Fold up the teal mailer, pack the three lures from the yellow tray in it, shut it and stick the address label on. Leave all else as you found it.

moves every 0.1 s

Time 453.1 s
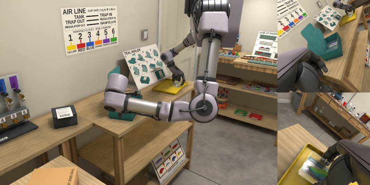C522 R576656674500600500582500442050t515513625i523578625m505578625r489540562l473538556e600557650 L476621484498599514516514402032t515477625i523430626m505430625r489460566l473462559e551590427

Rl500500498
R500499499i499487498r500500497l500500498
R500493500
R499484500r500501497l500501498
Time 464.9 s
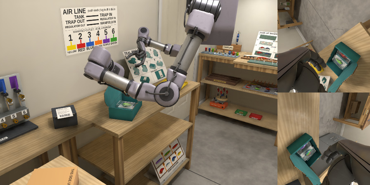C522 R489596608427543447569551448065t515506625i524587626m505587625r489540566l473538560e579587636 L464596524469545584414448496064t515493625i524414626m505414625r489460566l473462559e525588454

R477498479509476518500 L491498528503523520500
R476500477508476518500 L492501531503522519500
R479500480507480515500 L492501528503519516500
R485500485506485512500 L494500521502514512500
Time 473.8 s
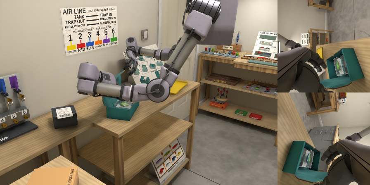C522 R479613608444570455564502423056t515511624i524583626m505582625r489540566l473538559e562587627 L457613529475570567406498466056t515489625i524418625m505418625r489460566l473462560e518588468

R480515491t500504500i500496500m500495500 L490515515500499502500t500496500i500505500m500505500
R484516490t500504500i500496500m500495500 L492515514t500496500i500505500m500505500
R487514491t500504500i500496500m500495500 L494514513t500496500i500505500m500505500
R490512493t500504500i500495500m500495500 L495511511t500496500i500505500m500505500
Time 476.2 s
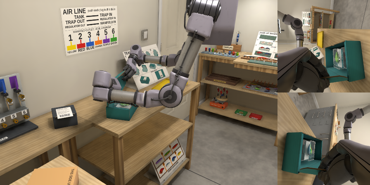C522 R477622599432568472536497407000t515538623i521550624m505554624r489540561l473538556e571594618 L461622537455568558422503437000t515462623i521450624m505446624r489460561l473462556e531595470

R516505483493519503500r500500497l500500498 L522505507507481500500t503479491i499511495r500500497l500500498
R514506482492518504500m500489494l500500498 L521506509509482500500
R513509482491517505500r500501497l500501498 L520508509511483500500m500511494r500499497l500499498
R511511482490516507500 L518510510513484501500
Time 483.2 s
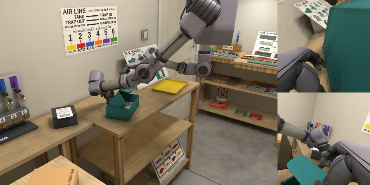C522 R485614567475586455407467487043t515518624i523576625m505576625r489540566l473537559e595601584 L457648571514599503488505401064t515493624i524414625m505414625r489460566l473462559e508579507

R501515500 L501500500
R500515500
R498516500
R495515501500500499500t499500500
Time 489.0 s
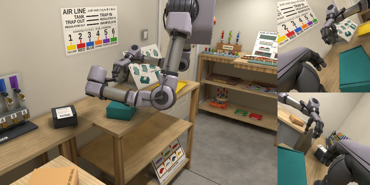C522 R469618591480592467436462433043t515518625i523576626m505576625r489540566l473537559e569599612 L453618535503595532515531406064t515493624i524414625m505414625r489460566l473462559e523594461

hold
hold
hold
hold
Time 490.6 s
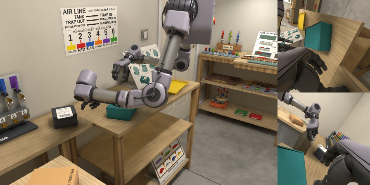C522 R470619591480592467436462433043t515518625i523576626m505576625r489540566l473537559e568599612 L433631516442577526434474430041t515481624i523425625m505426625r489460566l473462560e514590457

L482507485491527521500m500499500
L482506485492527520500
L482505486493526519500
L484505488493526518500
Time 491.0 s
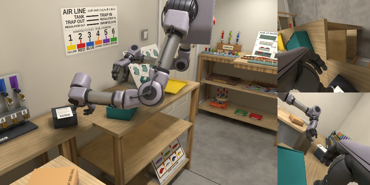C522 R470619591480592467436462433043t515518625i523576626m505576625r489540566l473537559e568599612 L425633511435562543424447463042t515481624i523425625m505425625r489460567l473462560e510588456

L485505489494526517500
L485505489495526517500
L486505489496526517500
L487505490496525517500
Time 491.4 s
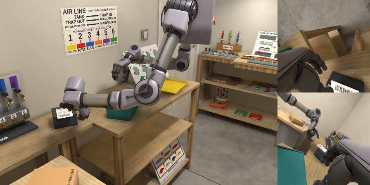C522 R470619591480592467436462433043t515518625i523576626m505576625r489540566l473537559e568599612 L419634507442550564432427495042t515481624i523425625m505425625r489460567l473462560e506586455

L487505491497525517500
L488505491498525516500
L489504492499524516500
L490504492500522516500
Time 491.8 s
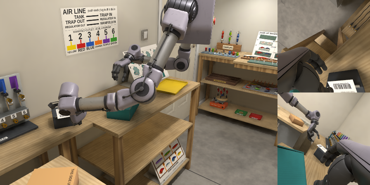C522 R470619591480592467436462433043t515518625i523576626m505576625r489540566l473537559e568599612 L415636504457539581454413517042t515481624i523425625m505425625r489460567l473462560e503585455

L490505492501522516500
L490505492501521516500
L490504493502519516500
L491504494502515514500
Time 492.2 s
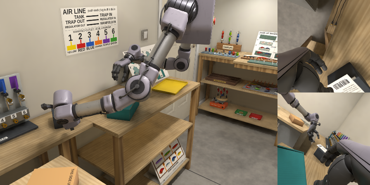C522 R470619591480592467436462433043t515518625i523576626m505576625r489540566l473537559e568599612 L411637502476529593481405524042t515481624i523425625m505425625r489460567l473462560e498583456

L493503495502510511500
L496502497501505506500
hold
hold
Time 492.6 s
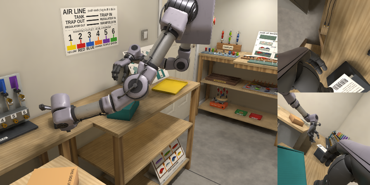C522 R470619591480592467436462433043t515518625i523576626m505576625r489540566l473537559e568599612 L410638501480526595490403524042t515481624i523425625m505425625r489460567l473462560e496582457

L501500501500500500500
L500501502t500498500i500501500m500501500
L498506510t500495500i500504500m500504500
L495510520500499500500
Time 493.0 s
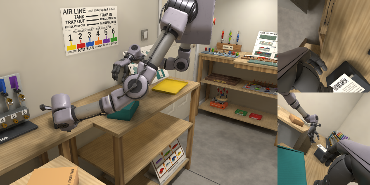C522 R470619591480592467436462433043t515518625i523576626m505576625r489540566l473537559e568599612 L409640503480526595490403524037t515479624i523427625m505427625r489460567l473462560e496582459

L492510526t500495500i500504500m500504500
L491507525t500496500i500504500m500504500
L492504519t500496500i500504500m500504500
L495502512t500496500i500504500m500504500
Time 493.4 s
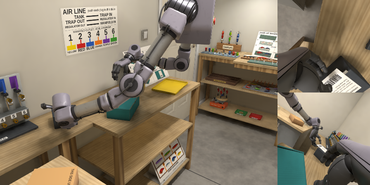C522 R470619591480592467436463433043t515518625i523576626m505576625r489540566l473537559e568599612 L406642513479525595490403524027t515474624i522432625m505432625r489460567l473462560e492583466

L498501505t500496500i500504500m500504500
L499500502t500496500i500504500m500504500
Lt500496500i500504500m500504500
Lt500496500i500504500m500504500
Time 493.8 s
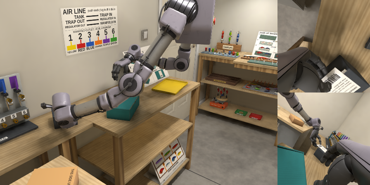C522 R470619591480592467436462433043t515518625i523576626m505576625r489540566l473537559e568599612 L406642514479526594490403524017t515469624i522436625m505437625r489460567l473462560e491583468

Lt500496500i500504500m500504500
Lt500495500i500504500m500504500
Lt500495500i500505500m500504500
Lt500495500i500505500m500504500
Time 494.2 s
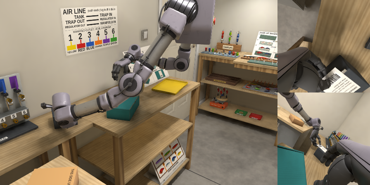C522 R470619591480592467436462433043t515518625i523576626m505576625r489540566l473537559e568599612 L406642514479526594490403524007t515463625i521442625m505442625r489460567l473462560e491583468

Lt500495500i500505500m500504500
Lt500495500i500505500m500505500
Lt500495500i500505500m500505500
Lt500499500i500503500m500503500
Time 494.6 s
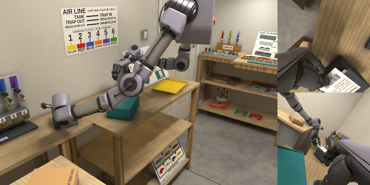C522 R470619591480592467436462433043t515518625i523576626m505576625r489540566l473537559e568599612 L406642513479526594490403524000t515460625i521447626m505446626r489460567l473462560e491583467

L500498500t500493498i500502499m500502499r500500499l500500499
L501496499t501487495i500504498m500503497r500500497l500500497
L502492497t502484493i500506497m500505496
L503488494t502486494r500500497l500500497
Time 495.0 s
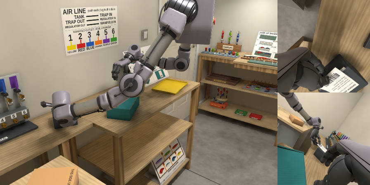C522 R470619591480592467436463433043t515518625i523576626m505576625r489540566l473537559e568599612 L406640513479525594490403524000t515457624i521446625m505446625r489460564l473462557e492583467

L504483491t501486495i499508497m500507497r500500497l500500498
L503479491r500500497l500500498
L504475490r500500497l500500498
L506474487t502486495r500500497l500500498
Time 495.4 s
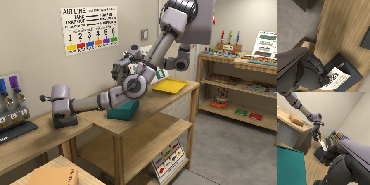C522 R470619591480592467436462433043t515518625i523576626m505576625r489540566l473537559e568599612 L408631509479526594490404524000t515457624i521446625m505447625r489460560l473462555e495583460

L506475485
L505480487r500499497l500499498
L503488492
hold
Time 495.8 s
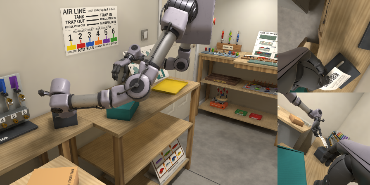C522 R470619591480592467436462433043t515518625i523576626m505576625r489540566l473537559e568599612 L410624504479526594490404524000t515457624i521446625m505447625r488459557l473461553e497581454

Lr500499499l500499498
hold
hold
hold
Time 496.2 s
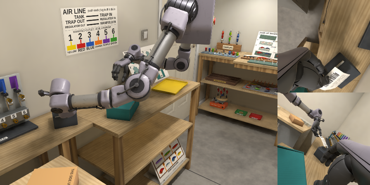C522 R470619591480592467436462433043t515518625i523576626m505576625r489540566l473537559e568599612 L410624504479526594490403524000t515457624i521446625m505447625r488458556l472461551e497581454

B499498502
B497492510
B494484521
B490475532
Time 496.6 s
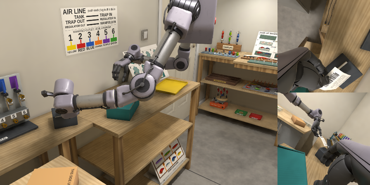C522 R471619591482592466438463431043t515518625i523576626m505576625r489540566l473537559e568599615 L414624502475526593489403524000t515457624i521446625m505447625r488458556l472461551e502581454

B487467542
B485459552
B484452560
B482446567
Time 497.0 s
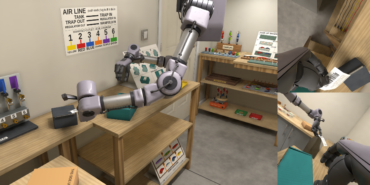C522 R475619591487592464450463422043t515518625i523576626m505576625r489540566l473537559e568599629 L434624494461526588485403522000t515457624i521446625m505447625r488458556l472461551e526581460

B481443572
B480439577
B479436581
B478435582
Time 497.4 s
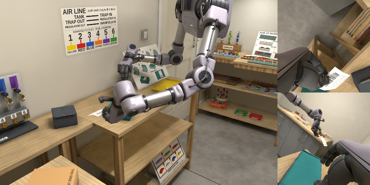C522 R482619592496592462469463412043t515518625i523576626m505576625r489540566l473537559e563599650 L463624488442526577481403517000t515457624i521446625m505447625r488458556l472461551e560581476

L500500501 B479436580
B480438578
B481441574
B481443572
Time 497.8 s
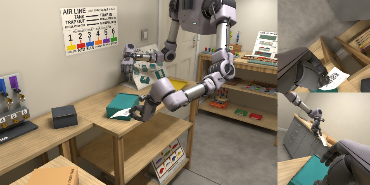C522 R488619595505592462490463408043t515518625i523576626m505576625r489540566l473537559e553599670 L493624489426526562477403513000t515457624i521446625m505447625r488458556l472461551e591581500

B483450563
B485456557
B487464547
B489470538
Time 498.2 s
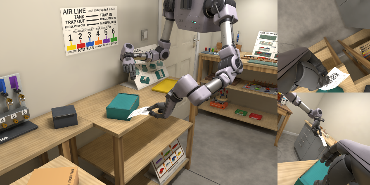C522 R491619597511592463505463407043t515518625i523576626m505576625r489540566l473537559e544599682 L513624494417526549476403509000t515457624i521446625m505447625r488458556l472461551e609581521

B491478528
B495487516
hold
hold
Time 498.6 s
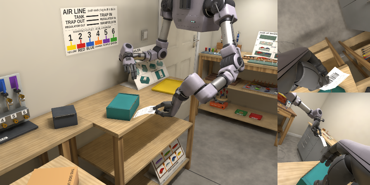C522 R492619598512592464509463408043t515518625i523576626m505576625r489540566l473537559e540599687 L518624496415526546475403508000t515457624i521446625m505447625r488458556l472461551e614581529

hold
hold
hold
R491498491500499500500t500503500i500497500m500497500 L497500512
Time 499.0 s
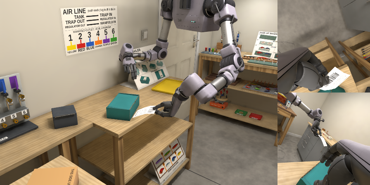C522 R492619597512592464508463408043t515518625i523576626m505576625r489540566l473537559e540599686 L518624496415526546475403508000t515457624i521446625m505447625r488458556l472461551e614581529

R481497481499498501500t500507500i499494500m500494500 L493500525499499500500
R471497472498496502500t500510500i499491500m500491500 L488499538
R464500465498495503500t500511500i499489500m500490500 L486500548499498501500
R461506462497494503500t500511500i499489500m500489500 L485500552
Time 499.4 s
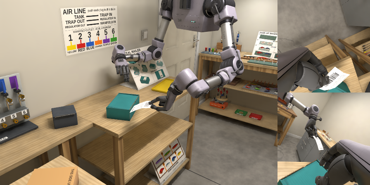C522 R478618585512592462515460409021t515529625i522565626m505566626r489540566l473537559e529597674 L513624513414526543476403509000t515457624i521446625m505447625r488458556l472461551e617586536

R463512464497493504500t500504499i500497499m500498499 L485499553499499500500
R470515470497494504500t501518494i499491497m500491496r500500498l500500498 L485499552499499500500
R477513477498496503500t500502500i500497500m500497500r500500501l500500501 L485499553499498501500t503486495i499509497m500505498r500499499l500499500
R489508489499498502500t500501501r500500501l500500501 L486500552
